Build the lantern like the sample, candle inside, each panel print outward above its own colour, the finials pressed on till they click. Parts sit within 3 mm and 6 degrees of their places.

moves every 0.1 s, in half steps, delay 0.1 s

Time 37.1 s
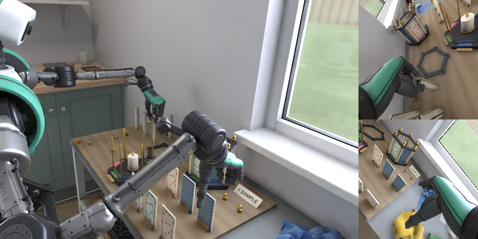C523 R524602388500600500554500584096t515488623i521606624m504606625r487607622l472604602e449592330 L476627553500600501422500563007t515470624i515440625m506456570r490460562l479460556e380581547

Ll501502500
Lm500500499
Ll501501501
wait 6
L500490500
L500480500
L501462496
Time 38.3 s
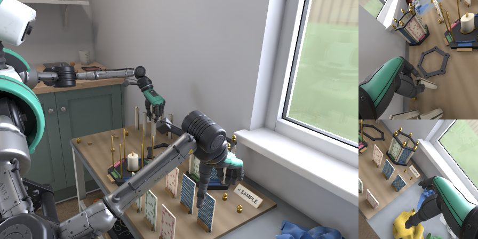C523 R524602388500600500554500584096t515488623i521606624m504606625r487607622l472604602e449592330 L476626553500600501422500563007t515469624i515439626m506456568r491460561l480463556e380581547

L501450490e496476505
L501440473500498500500
L501438452500494500500
L504440428500492500500
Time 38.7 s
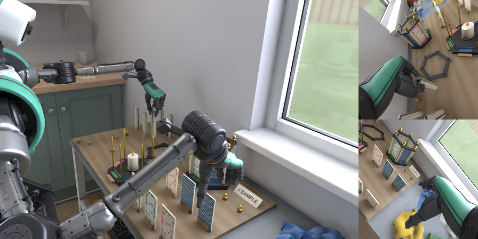C523 R524602388500600500554500584096t515488623i521606624m504606625r487607622l472604602e449592330 L476617551500600501422500562007t515469624i515439626m506456568r491460561l480463556e379576548

L507442410500492500500
L507444402500490500500
L506446400500490500500
L506446400500490500500e516474496
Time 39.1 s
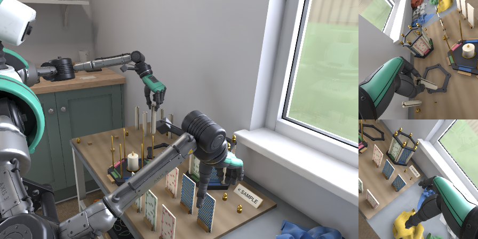C523 R524602388500600500554500584096t515488623i521606624m504606625r487607622l472604602e449592330 L477603531500600501417499556007t515469624i515439626m506456568r491460561l480463556e379572549

L508446398500490500500e521470493
L508444398498490499500
L506446400498490499500
L507446402500488500500
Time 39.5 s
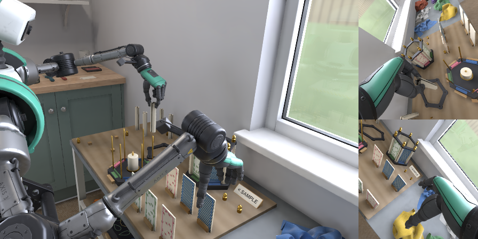C523 R524602388500600500554500584096t515488623i521606624m504606625r487607622l472604602e448592330 L479593512500600501414499551007t515469624i515439626m506456568r491460561l480463556e382568548

L507452404499490502500
L505466418499492502500
L504480437498494499500
L502494463
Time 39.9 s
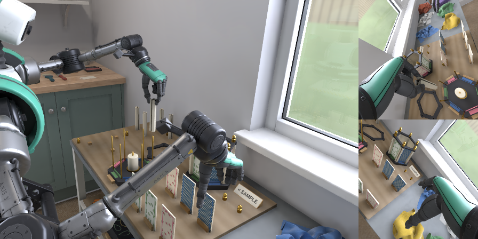C523 R524602388500600500554500584096t515488623i521606624m504606625r487607622l472604602e448592330 L481583491499600501410499544007t515469624i515439626m506456568r491460561l480463556e393562542

L501504484500498500500
L499504496500498500500
hold
hold
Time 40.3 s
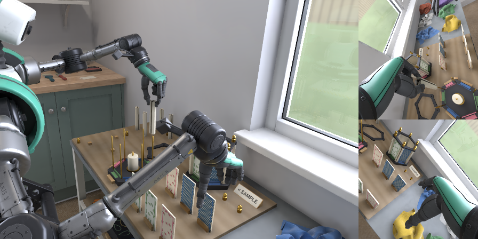C523 R524602388500600500554500584096t515488623i521606624m504606625r487607622l472604602e448592330 L481584487500600501410499543007t515469624i515439626m506456568r491460561l480463556e393562542

hold
L501504498
L502510499e500496500
L501514498
L500514500
